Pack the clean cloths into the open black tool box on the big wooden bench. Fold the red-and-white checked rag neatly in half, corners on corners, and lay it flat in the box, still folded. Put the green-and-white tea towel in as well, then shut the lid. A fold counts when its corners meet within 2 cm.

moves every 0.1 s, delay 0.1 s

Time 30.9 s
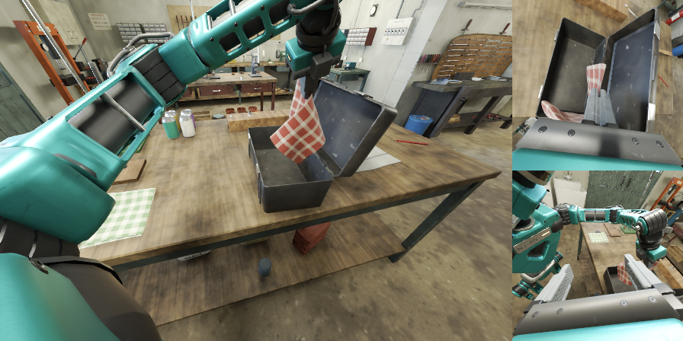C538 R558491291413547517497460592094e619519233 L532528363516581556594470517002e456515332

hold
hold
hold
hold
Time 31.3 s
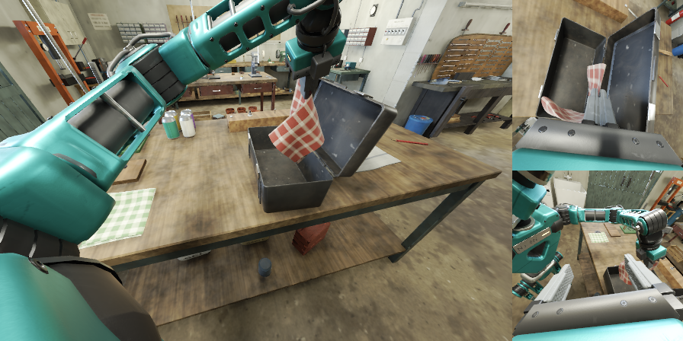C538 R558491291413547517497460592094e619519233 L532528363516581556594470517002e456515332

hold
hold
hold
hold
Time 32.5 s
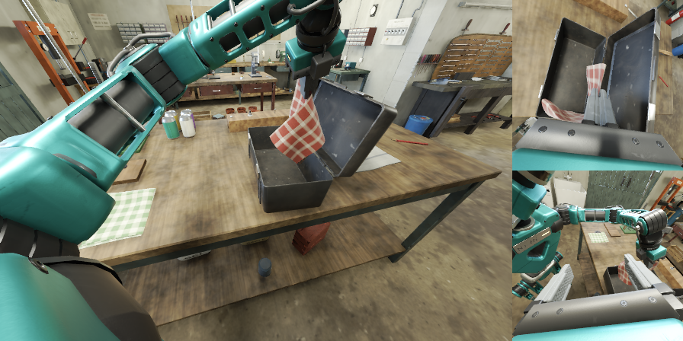C538 R558491291413547517497460592094e619519233 L532528363516581556594470517002e456515332

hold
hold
L500510503501498501500
L500520506502496503500
L501529508502495505500
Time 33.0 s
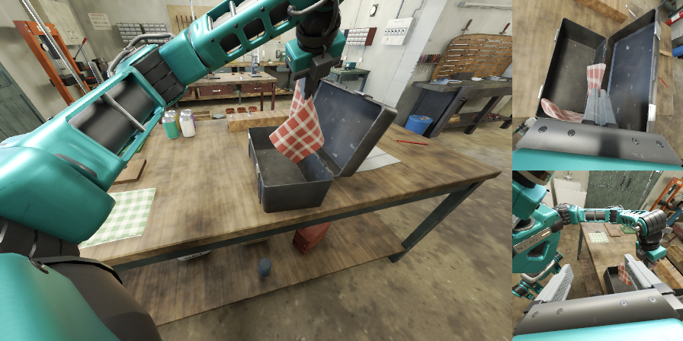C538 R558491291413547517497460592094e619519233 L532530363515581557594470518002e456516332

L502533509502494505500
L501535509502497504500
L500536508500501503500
L499536506497507500500
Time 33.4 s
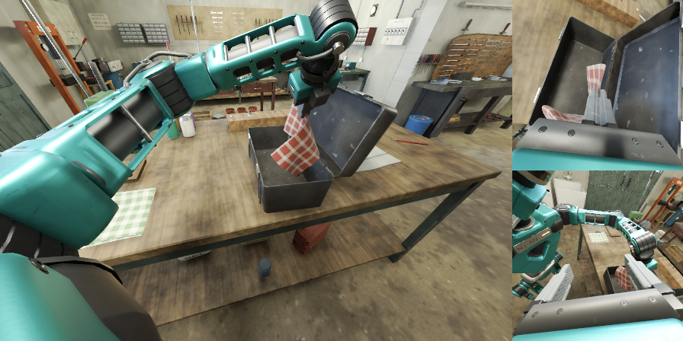C538 R558491291413547517497460592094e619519233 L532546367505580560595477523002e458523333

L499536504495514498500
L499536503494517497500
L499536504494516497500e478516500
L502533509495512501500
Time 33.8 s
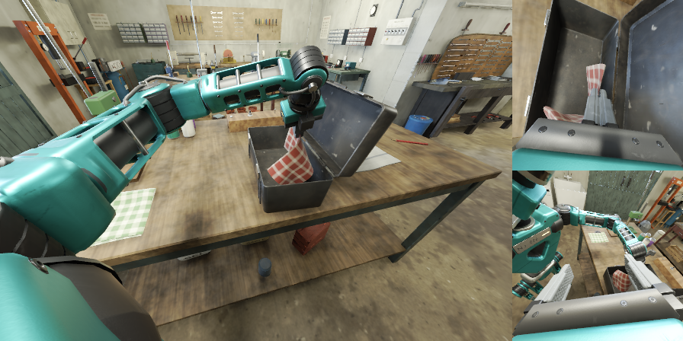C538 R558491291413547517497460592094e619519233 L532562369519584552597475505002e449531333

L505530515496507505500
L508527520497503509500
L507524524498501511500
L505524524499500512500
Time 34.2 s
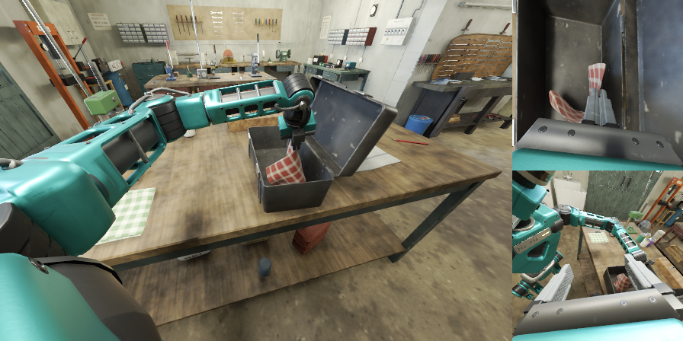C538 R558491291413547517497461592094e619519233 L534574375517588545598482498002e453534333

L501524523501500511500
L490522521502500506500
L480520517503501501500
L474519515504501499500
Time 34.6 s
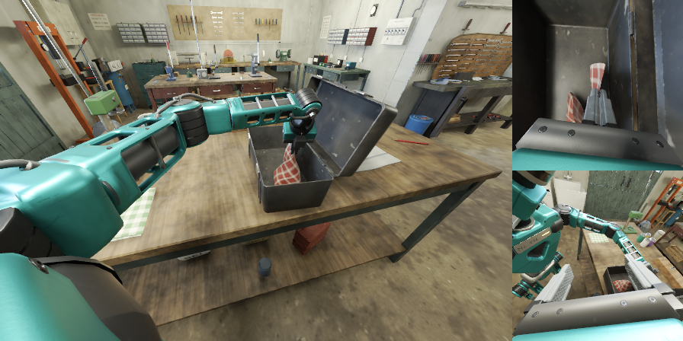C538 R558491291413547517497460592094e618519233 L533584385504589545600497497002e463536333

L474519515504501499500
L476520517503498498500
L477521519502495496500
L479520521502493496500
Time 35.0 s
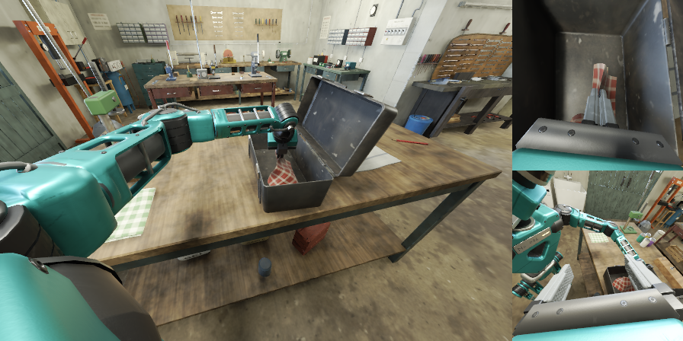C538 R558491291413547517497460592094e619519233 L521594393506587550600494498002e451542332

L481519521501492496500
L485517518501493496500
L488512514501494497500
L493506507
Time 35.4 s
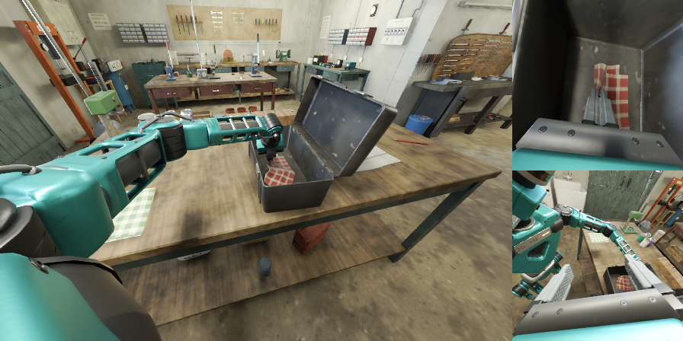C538 R558491291413547517497461592094e619519233 L514602401506586551599488508002e450545332

hold
L500501500500500500500
hold
L501500500500500500513
L502499500
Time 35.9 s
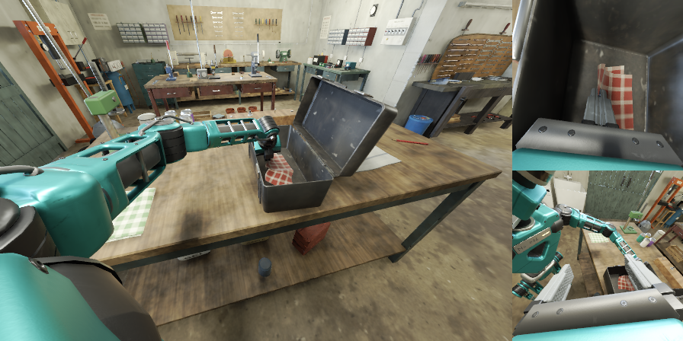C538 R558491291413547517497460592094e619519233 L512603403506585552599487510002e450546332

L503498500500500500524
L503497500
L503497500500500500512
L502495501
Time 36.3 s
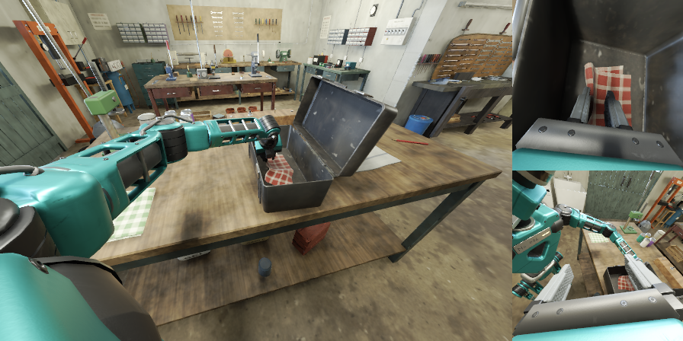C538 R558491291413547517497461592094e619519233 L513603403506585552599487510030e450546332

L502490501
L503482500
L504475500500500500504
L504471498
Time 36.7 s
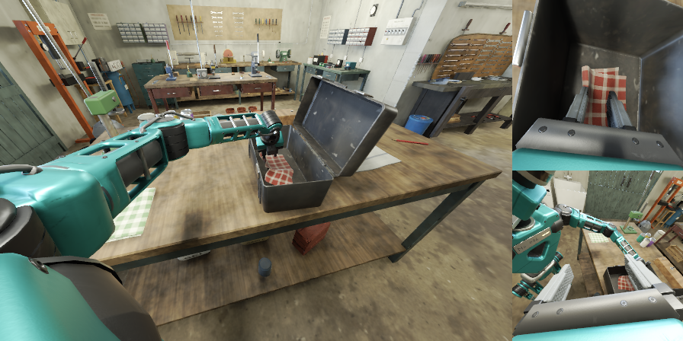C538 R558491291413547517497461592094e619519233 L514598403506585552599487510036e451544332

L505470494500500500512
L505471485497502500500
L506472475494504501518
L507473466493505501500
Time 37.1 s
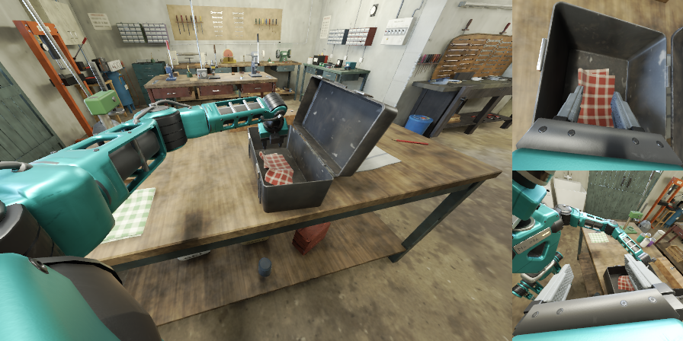C538 R558491291413547517497461592094e619519233 L516585400506586551599487509052e450538333

L507475460492505501519e494485501
L506476460492505502500
L506478463493504502509
L505484472494503501500
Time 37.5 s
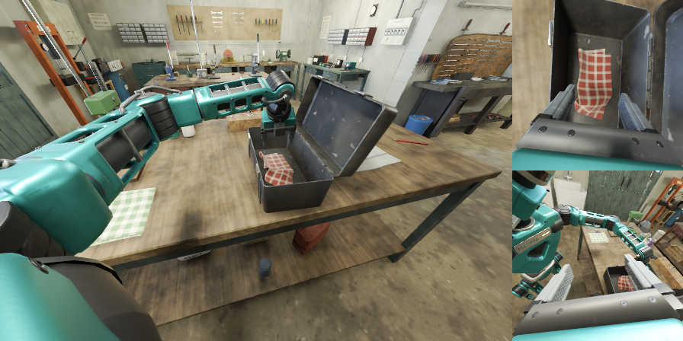C538 R558491291413547517497460592094e619519233 L520572382508592539599490502083e447531333

L503490481496502501500
L502494491498501500500
hold
hold
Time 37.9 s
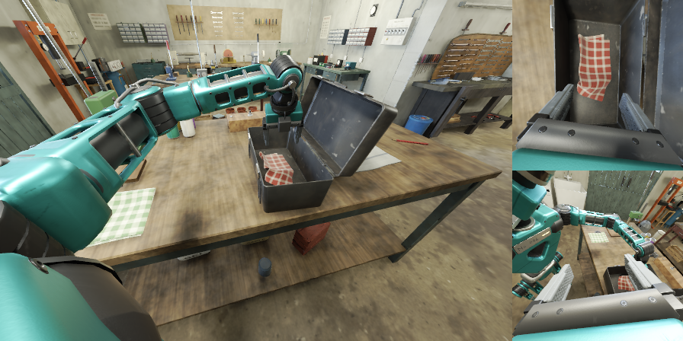C538 R558491291413547517497460592094e619519233 L521568374509593535600491500084e447530333

L500501500
L500501500500501500500
L501504501500507501500
L501507502500512501497
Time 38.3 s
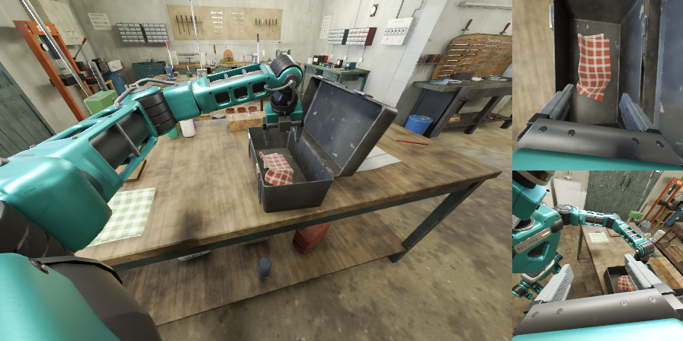C538 R558491291413547517497460592094e619519233 L521568375509593535600491499084e447530333

L501508502500516501500
L502508502500518501500
L503509502500518501500
L502510502501518502496
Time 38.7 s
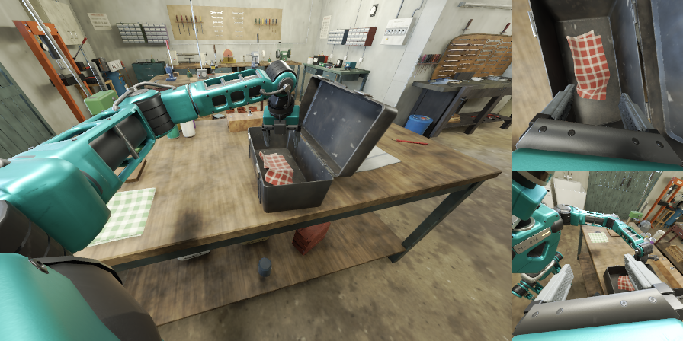C538 R558491291413547517497460592094e619519233 L522572375516594531596493473081e445532333

L501509502501518502500
L502509501500518501500
L502509501500518501500
L502509502500519501496
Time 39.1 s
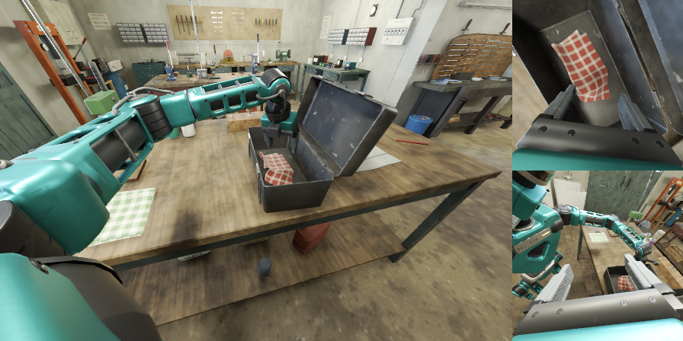C538 R558491291413547517497460592094e619519233 L522575376521594527587495451077e444534333

L502509502500519501500
L502509501501518501500
L502509501501518501500
L501508501500518501496
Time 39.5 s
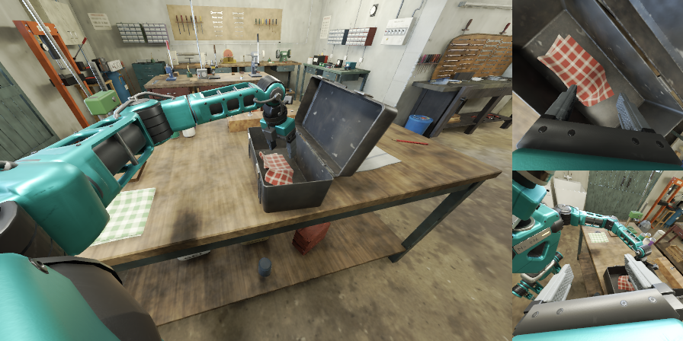C538 R558491291413547517497460592094e619519233 L523580377526594521569497428073e443536332

L501509501500518502500
L501509501501519502500
L501509501501519501500
L502510501500517501497
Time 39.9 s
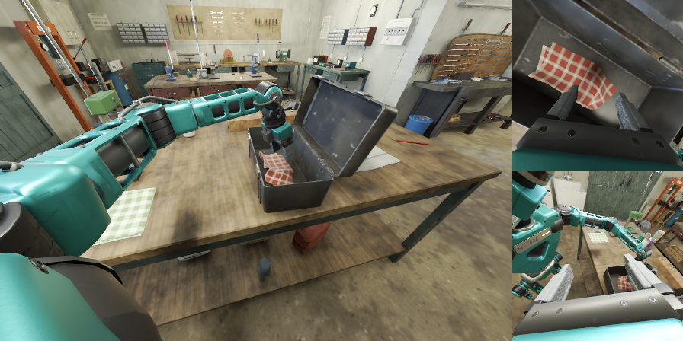C538 R558491291413547517497460592094e619519233 L524584377529595514546499411069e445538333

L502513501500514501500
L503518501500511501500
L504525502500506501500
L505530502500502500500
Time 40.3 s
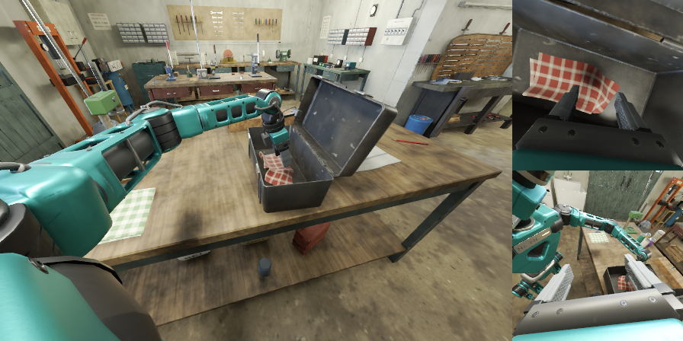C538 R558491291413547517497460592094e619519233 L525590378530595507526499403066e448540333

L505529501
L504525501
L503519501
L500514501
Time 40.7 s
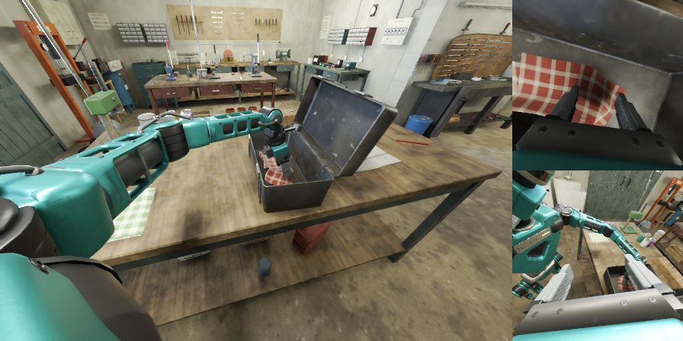C538 R558491291413547517497460592094e619519233 L527602378530595506524499403066e451546332

L499512500
L500511500
hold
L500502499
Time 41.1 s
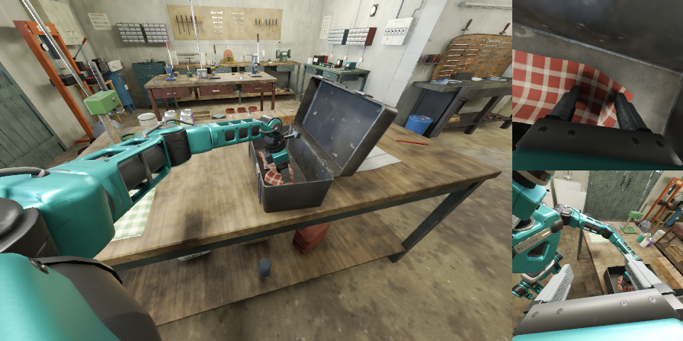C538 R558491291413547517497460592094e619519233 L527608379530595507524499403066e452548331

hold
hold
hold
L500501500500500500500
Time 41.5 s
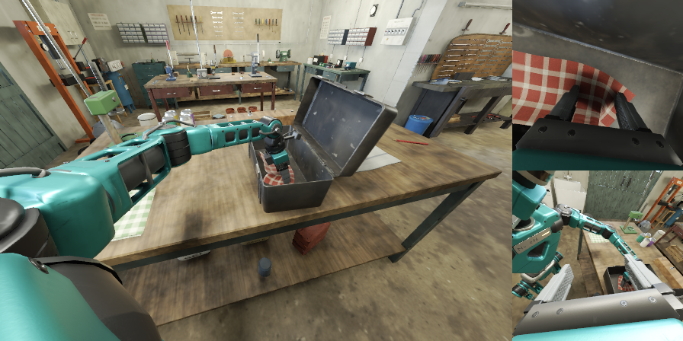C538 R558491291413547517497460592094e619519233 L527608378530595507524499403066e452548331

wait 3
L500502500
hold
L500503500
L500503500500500500506
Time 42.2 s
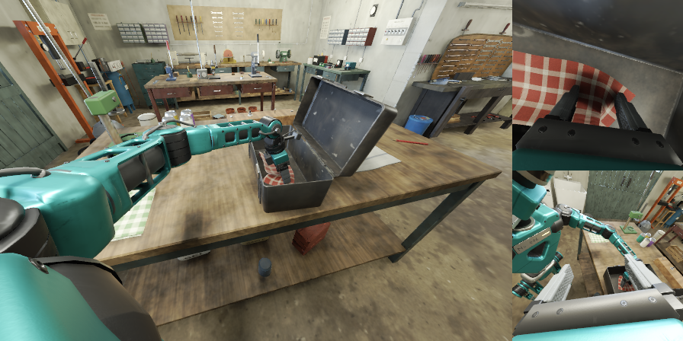C538 R558491291413547517497460592094e619519233 L527608379530595507524500403066e452548331

L499503501
L499503502499500500512
L500502503
L500502503500500500506
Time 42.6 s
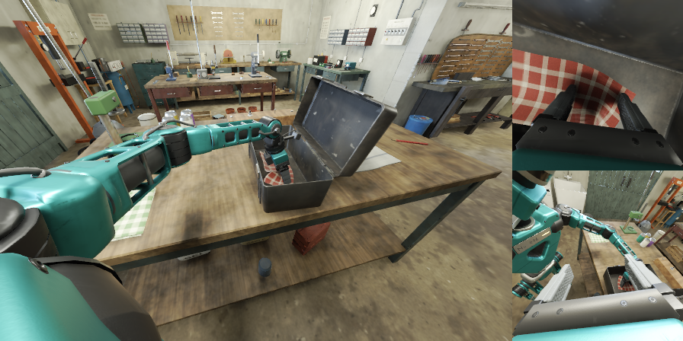C538 R558491291413547517497460592094e619519233 L527608379530595507524500403078e452548331

hold
L499502502500500500505
L499502503
L500502503499500500506
